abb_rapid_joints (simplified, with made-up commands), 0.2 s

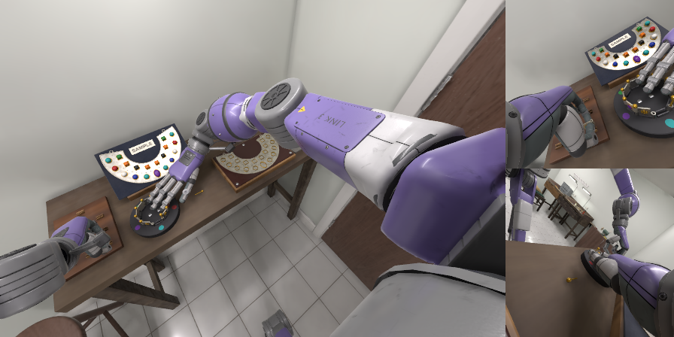R joints 99 16 -119 39 -12 70 52, 530 -43 -11, 0 34 -94, -44 85 30, 30, tips 55 104 74, 27 144 97, 4 153 102, -17 145 98. L joints 107 53 -118 121 20 -62 108, 475 171 28, 7 -9 -99, -99 -15 -5, 0, tips 19 -37 106, 20 -52 108, 6 -45 63, -10 -43 56. Torso joints 434. Base. Head -34 52. Camera 147 -41 510, 51 -34 -78, -56 -83 0
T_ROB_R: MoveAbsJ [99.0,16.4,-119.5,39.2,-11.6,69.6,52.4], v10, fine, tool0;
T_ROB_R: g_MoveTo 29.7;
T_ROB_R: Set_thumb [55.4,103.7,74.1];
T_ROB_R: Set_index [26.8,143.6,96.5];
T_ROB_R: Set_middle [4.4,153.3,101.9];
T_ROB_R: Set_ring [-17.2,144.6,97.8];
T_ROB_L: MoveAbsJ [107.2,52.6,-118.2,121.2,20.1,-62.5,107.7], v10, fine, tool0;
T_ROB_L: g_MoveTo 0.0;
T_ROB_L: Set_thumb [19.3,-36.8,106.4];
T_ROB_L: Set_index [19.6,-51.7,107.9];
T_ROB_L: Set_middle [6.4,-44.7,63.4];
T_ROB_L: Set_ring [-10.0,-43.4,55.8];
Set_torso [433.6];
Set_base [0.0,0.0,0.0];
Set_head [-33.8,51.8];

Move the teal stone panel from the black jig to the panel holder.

T_ROB_R: MoveAbsJ [98.9,16.5,-120.0,39.3,-12.7,69.0,51.1], v40, fine, tool0;
T_ROB_R: g_MoveTo 14.7;
T_ROB_R: Set_index [33.8,129.0,110.1];
T_ROB_R: Set_middle [4.5,153.4,101.8];
T_ROB_R: Set_ring [-17.4,144.1,97.1];
T_ROB_L: MoveAbsJ [106.9,52.4,-118.2,120.9,19.9,-62.4,107.8], v20, fine, tool0;
T_ROB_L: Set_thumb [19.3,-40.4,104.9];
T_ROB_L: Set_index [20.4,-46.9,105.0];
T_ROB_L: Set_middle [6.5,-44.6,63.5];
T_ROB_L: Set_ring [-10.0,-43.5,55.9];
